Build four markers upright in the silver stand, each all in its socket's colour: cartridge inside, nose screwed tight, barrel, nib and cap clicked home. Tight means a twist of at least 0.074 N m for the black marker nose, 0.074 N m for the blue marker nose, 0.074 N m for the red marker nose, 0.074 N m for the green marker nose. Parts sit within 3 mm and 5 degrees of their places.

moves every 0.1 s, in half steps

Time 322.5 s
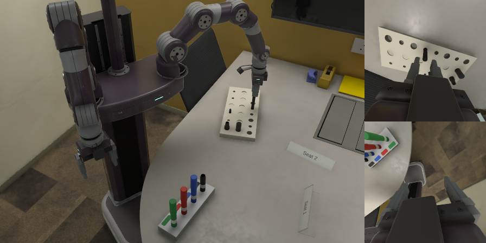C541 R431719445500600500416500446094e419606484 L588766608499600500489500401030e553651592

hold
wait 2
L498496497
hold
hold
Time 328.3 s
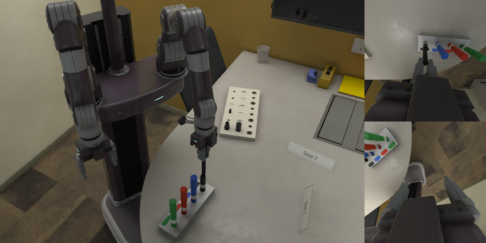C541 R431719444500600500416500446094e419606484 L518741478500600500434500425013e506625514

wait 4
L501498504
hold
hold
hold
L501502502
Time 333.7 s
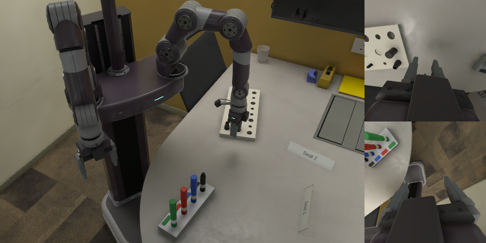C541 R431719445500600500416500446094e418606484 L556768542499600500453499412037e546642546

L489522613502490499500e535518587
L483522608500490500500e524520593
L482522592e514522582
L481524573
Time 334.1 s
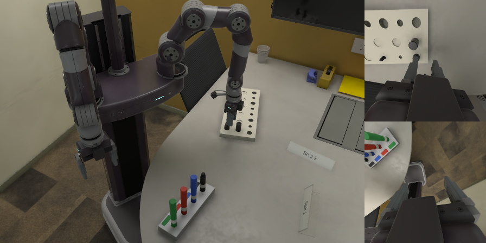C541 R431719445500600500416500446094e418606484 L554772564499600499458499409037e551646564

L485522546502498499500
L491518523
L496512508
hold
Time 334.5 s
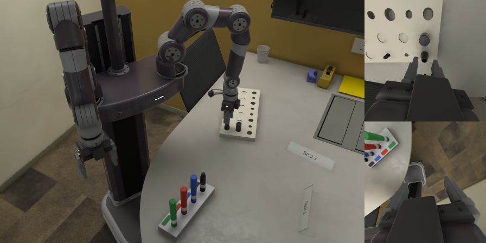C541 R431719445500600500416500446094e418606484 L552776570500600500459499409037e552650571

hold
L498498501
hold
hold
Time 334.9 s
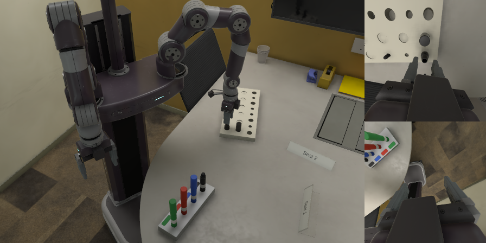C541 R431719445500600500416500446094e419606484 L552777571500600500459500409037e552650571

hold
hold
hold
L499498498
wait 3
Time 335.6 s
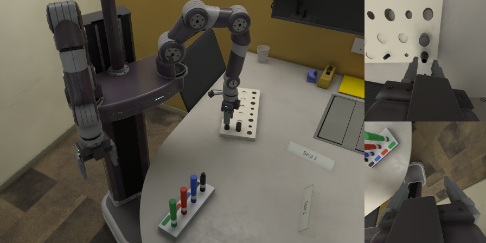C541 R431719445500600500416500446094e419606484 L552777570500600500459500409037e552650570

L497508502
L495518503
L495528503
L497534502
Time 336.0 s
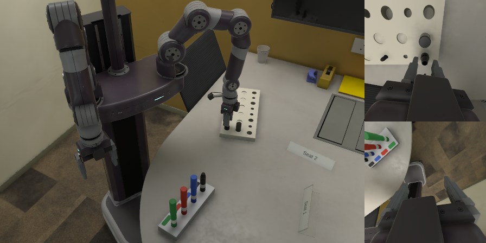C541 R431719445500600500416500446094e419606484 L552781571500600500459500409037e553653571

L496530501
L497520499
L498508501
L498502501
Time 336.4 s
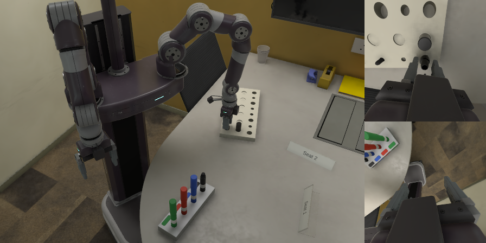C541 R431719445500600500416500446094e419606484 L551785571500600500459500409037e554658571

hold
hold
L500498500501500502463
hold
L500498500500500500500
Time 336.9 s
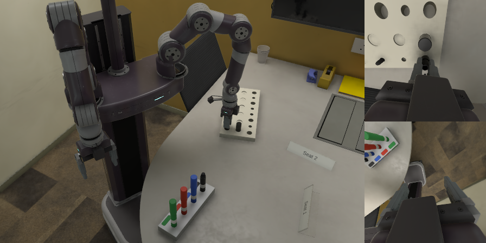C541 R431719445500600500416500446094e419606484 L552785571499600500459500409018e555658571

L497498499
hold
hold
hold
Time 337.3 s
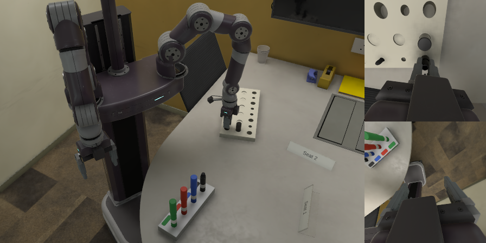C541 R431719445500600500416500446094e419606484 L551785571499600500459500409018e555658571

L498488501500490500500
L499478496500478500500
L505468475500464500500
L511464452500456500500
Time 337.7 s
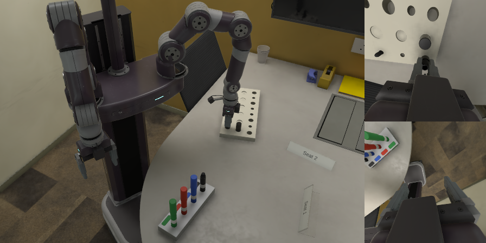C541 R431719445500600500416500446094e419606484 L552780567499600500477500403018e554655569

L515462425500450500500
L516466405499450498500
Re500502500 L515468393499450498500e490472406
Re500504500 L508470391497450499500e494474405
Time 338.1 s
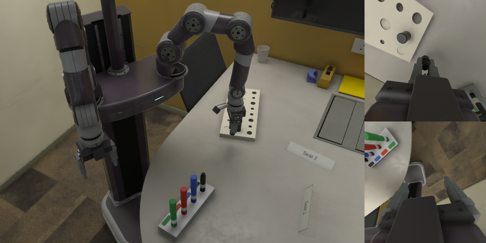C541 R431719445500600500416500446094e419607484 L555774548500600501514501401018e552648551

Re500504500 L501470391497450499500e486474408
Re500504500 L494470391497450499500e471474414
L485470392498448501500
Re498502501 L478468392498450501500e454476425
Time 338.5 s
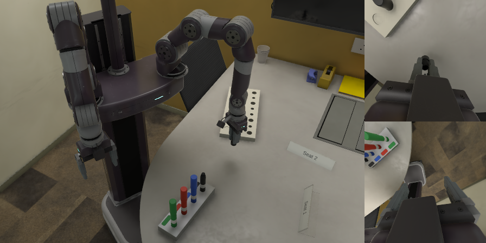C541 R431719445499600500416500446094e418607485 L553768525500600501549501413018e547642531

L471466392498450501500e441476434
L464464396500450500500e432476442
L451466403500450500500
L442468407497450499500
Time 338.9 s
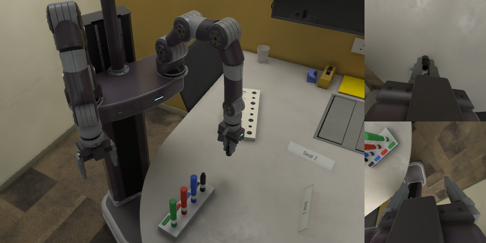C541 R431719445500600500416500446094e418607485 L544761504500600501577500436018e534637518

L437470410497448499500
L430472414498448501500
L425472420498450501500
Re503494491 L422476427498450501500e459492482
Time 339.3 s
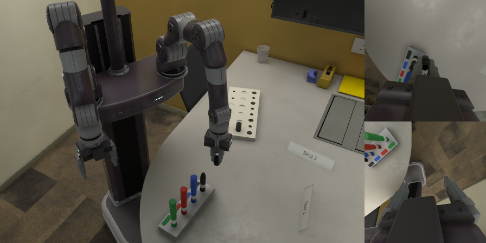C541 R431719444500600500416500446094e418607485 L530755487501600501595499469018e520633509

Re503496491 L425484439498450501500e443496473
L437494453498452501500
L458504470498460501500
L477508484498470501500
